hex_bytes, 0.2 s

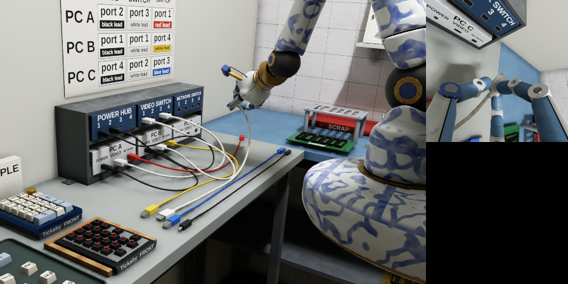R 82 241 1179, -35 55 76, 67 -42 61, 12, tips 0 -17 146, 7 4 141, -15 9 146. Base. Camera 383, 2 29 96, 100 -6 0

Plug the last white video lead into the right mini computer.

85E6978FE9C98B66AAFFF800800800800800800800800800800800800
